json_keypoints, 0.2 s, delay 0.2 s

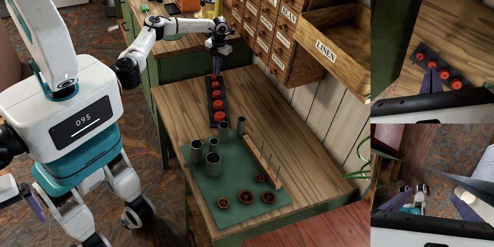R 300 -310 396, -1 0 -100, -22 -97 0, 128. L 27 775 115, -1 1 -100, 100 6 -1, 3. Base. Camera 852 -265 1128, -49 48 -72, 71 70 -2
{"right": {"points": [300.4, -310.0, 516.5, 316.3, -237.8, 396.5, 283.1, -382.0, 396.5]}, "left": {"points": [27.3, 774.0, 234.8, 37.9, 775.4, 114.7, 15.1, 774.1, 114.9]}, "base": [0.0, 0.0, 0.000]}

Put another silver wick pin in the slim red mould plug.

{"right": {"points": [300.6, -310.1, 516.4, 316.5, -237.9, 396.4, 283.2, -382.1, 396.4]}, "left": {"points": [27.3, 773.8, 211.3, 36.6, 775.2, 91.2, 16.6, 774.1, 91.3]}, "base": [-0.2, 0.0, 0.000]}
